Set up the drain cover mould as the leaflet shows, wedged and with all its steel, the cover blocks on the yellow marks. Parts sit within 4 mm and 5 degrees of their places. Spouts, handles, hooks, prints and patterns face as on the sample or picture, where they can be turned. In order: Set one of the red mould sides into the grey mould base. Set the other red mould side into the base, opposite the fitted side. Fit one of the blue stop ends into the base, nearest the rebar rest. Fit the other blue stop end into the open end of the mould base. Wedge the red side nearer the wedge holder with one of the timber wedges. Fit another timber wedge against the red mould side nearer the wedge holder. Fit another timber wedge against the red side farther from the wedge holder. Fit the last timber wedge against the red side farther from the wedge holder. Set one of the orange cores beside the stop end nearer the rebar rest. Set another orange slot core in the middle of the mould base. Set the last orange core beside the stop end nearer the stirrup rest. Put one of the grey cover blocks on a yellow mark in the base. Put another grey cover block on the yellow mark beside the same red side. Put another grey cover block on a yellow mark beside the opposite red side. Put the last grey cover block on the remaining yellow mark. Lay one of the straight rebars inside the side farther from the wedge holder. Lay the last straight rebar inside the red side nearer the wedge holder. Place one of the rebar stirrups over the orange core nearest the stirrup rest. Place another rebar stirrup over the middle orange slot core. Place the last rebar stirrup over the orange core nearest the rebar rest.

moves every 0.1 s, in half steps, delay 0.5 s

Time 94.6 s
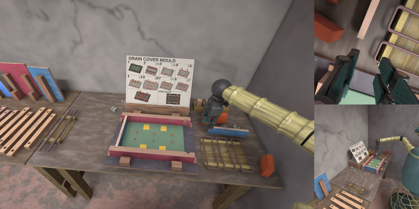C542 R585651386499600501492501400035e629583274

R504506502
R500502500
R497500500500502500500
R497498500
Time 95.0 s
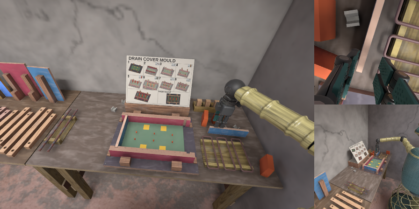C542 R596653388499600501487501401035e631586272

hold
hold
hold
R500510503
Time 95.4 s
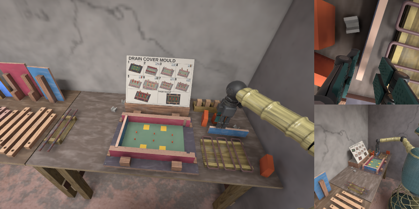C542 R598654388500600501487501401035e631586272

R501520504
R501528504
R500530503502498499500
R497546500
R497558500e500516510
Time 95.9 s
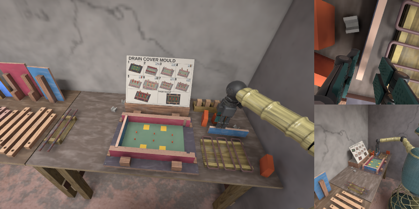C542 R598654388500600501486501401035e630586273

R500548500e500514507
R500526500e501508502
Re500500500
hold
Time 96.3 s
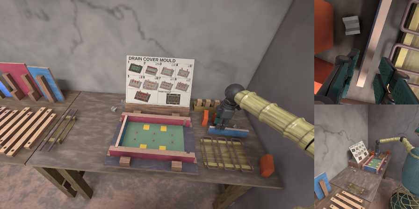C542 R598663389500600501487501401035e630587274

hold
R500498500500500500473
hold
hold
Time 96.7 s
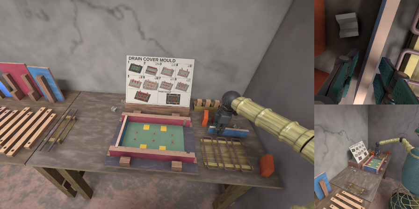C542 R598670389500600501487501401035e630589275

hold
hold
R497498500500500500495
hold
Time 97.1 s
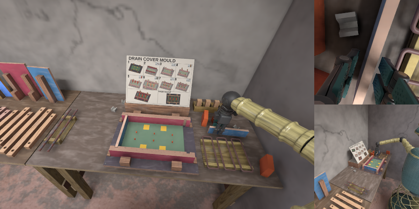C542 R598670389500600501487501401013e630589275

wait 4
R500486500
R497470500
R492444496499494498500
R484422489499486498500e502488486
R468414481500466500500e504494482
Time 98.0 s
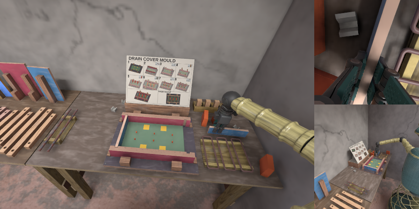C542 R598670389500600501487501401013e630589275

R454426469500446500500
R442442463499434498500
R437458460497430500500
R432472456498430501500
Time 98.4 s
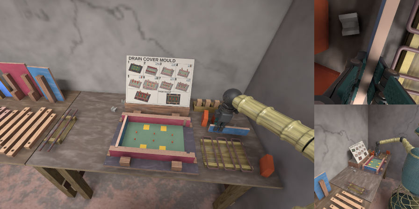C542 R597661389500600501490501400013e630587273

R427482453498430501500
R423490451500430500500e502506496
R419496449500428500500e502504496
R420500448498430501500e500502500
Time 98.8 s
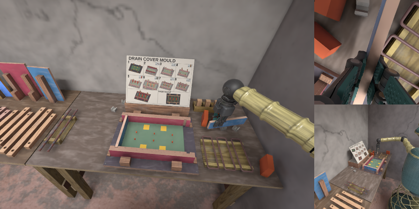C542 R587647382501600501530501405013e631586269

R421502449498432501500e498498504
R424506452498436501500e498496507
R429506456500444500500
R441508462500462500500
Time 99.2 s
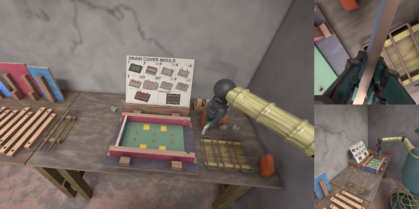C542 R569644371500600501578500438013e632587267

R451512469498476501500
R469514479498488501500
R482512489
R492506496
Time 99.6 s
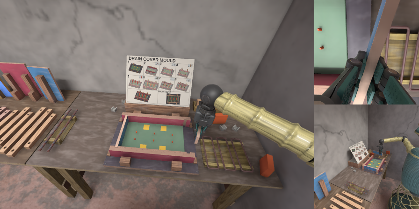C542 R555644362500600501597500475013e631586268

hold
hold
hold
R500502500
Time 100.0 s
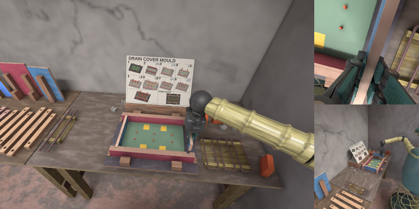C542 R547647356501600500600499491013e631584270

R501506502
R502508503
R504508505500498500500
R500508503
R498510501
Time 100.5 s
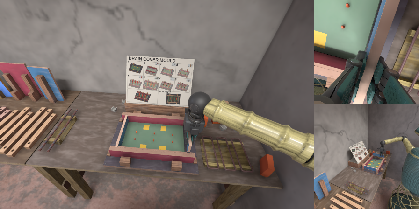C542 R546647356500600500600500491013e631584270

R497510500
R500510500
R500510500
R500510500
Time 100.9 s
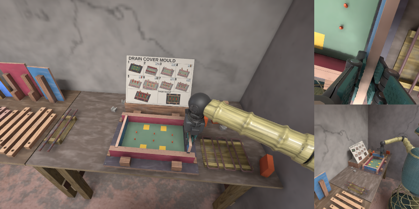C542 R547650356500600500600500492013e631585271

hold
hold
hold
R497510500
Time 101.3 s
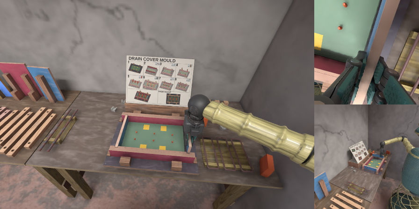C542 R547652357500600500600500492013e631585271

R497524500
R499538498
R500544500
R500540500
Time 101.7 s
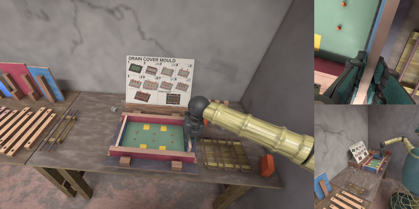C542 R547653357500600500600500492013e631585271

R499532498e502514503
R498520501e501512504
R500512500
R500506500
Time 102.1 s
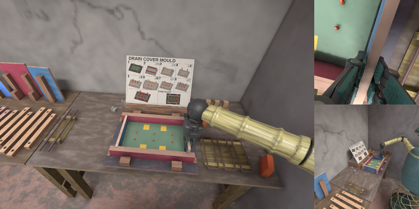C542 R547659357500600500600500492013e631587272

R499504498
hold
hold
R500500500
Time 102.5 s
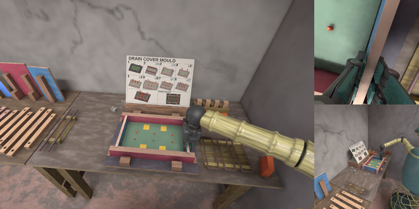C542 R547665357500600500600500492013e631589273

hold
hold
hold
hold
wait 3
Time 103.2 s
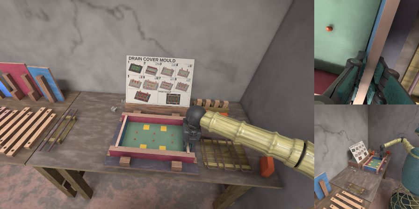C542 R547665357500600500600500492013e631589273

R500500500500500500512
hold
hold
R497498500
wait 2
R500498500500500500518
R500490500
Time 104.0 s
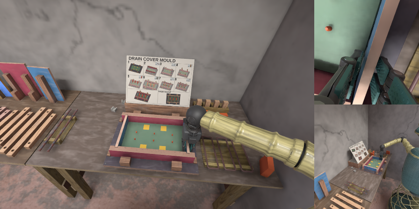C542 R547666357500600500600500492025e631589273

R498476501
R502450506
R508428517
R518422537
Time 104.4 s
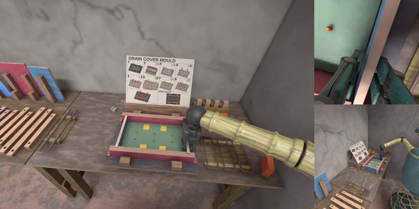C542 R547665357500600500600500492041e631589273

R531428557
R541452577e486478528
R545476586
R550492593
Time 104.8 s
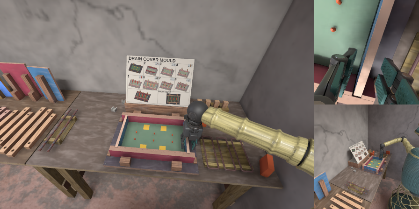C542 R548654359500600500600500492043e631586272

R548496597502502499500
R544500595
R542500596e474488555
R542500599
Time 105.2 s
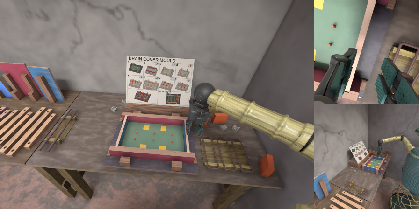C542 R558644376500600500600500492043e628581277

R539502601
R534500602
R532500601e457494570
R530500603e456502571
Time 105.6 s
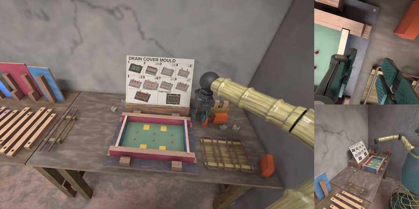C542 R567644396499600499600500491043e622576288

R529502601
R524504595503500498500
R518506584
R516508568e461514552
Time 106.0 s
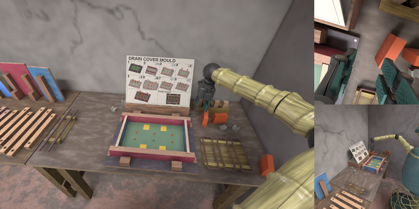C542 R574644415499600499600501491043e613573303

R514512552e472518539
R510516533
R503514518
R499508506
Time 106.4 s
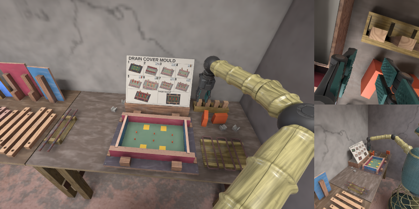C542 R580644437500600500600500491043e602573318

hold
hold
hold
R497506500
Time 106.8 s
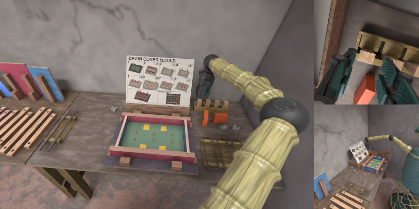C542 R582647444500600500600500491043e598576325

R497516500
R497522500
R499526498
R499536498
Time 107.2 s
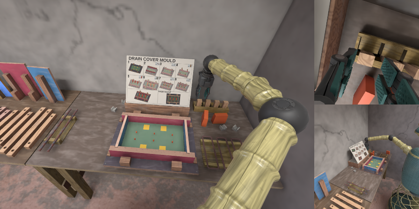C542 R582648444500600501600500491043e598576325

R499544498
R497534500
R497516500e504514502
R497504500
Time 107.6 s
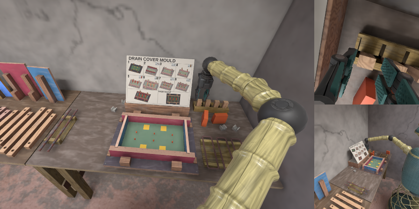C542 R582652444500600500600500491043e598578325

hold
hold
R500498500500500500476
hold
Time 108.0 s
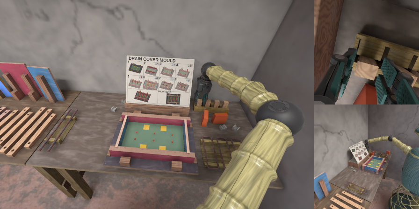C542 R582659444500600500600500491043e598581326

hold
hold
hold
hold
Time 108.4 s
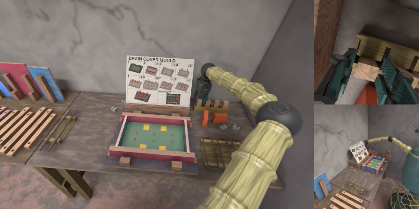C542 R582660444500600500600500491043e598581326

R497484500
R497466500
R499438498
R496416495
R492398489e501462482
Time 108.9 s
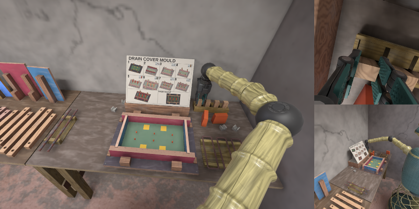C542 R582660444500600500600500491030e598581326

R486394478e506462475
R476404458e515460464
R463414441
R449436423
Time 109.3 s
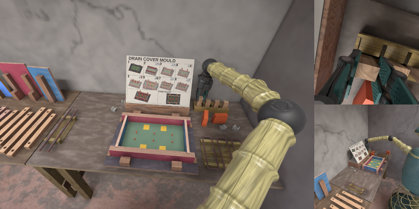C542 R581645443500600501600500491030e598576325

R444458412e537478437
R439482406e540490440
R437496407e535496446
R428500411e526496455
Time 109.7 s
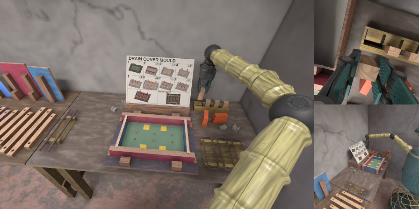C542 R575626433501600501600500491030e601567317

R418500419e517494467
R410500430e507490482
R402500444e493484498
R394502460e479478516
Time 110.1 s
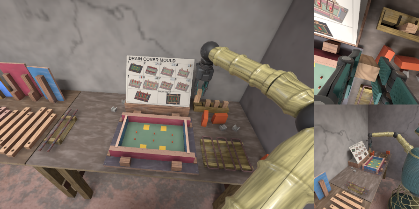C542 R564622416501600502600499491030e609563304

R389500473e467474530
R384500490e455470544
R385502504e444468552
R388502517e436472561
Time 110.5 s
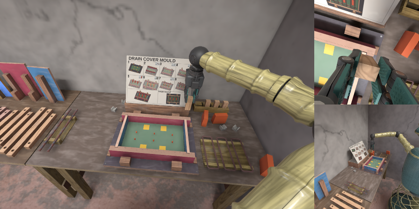C542 R546622401501600501600499491030e610561299

R388500527e428474564
R391500535e424478565
R393502541e419482566
R395508544e418488564
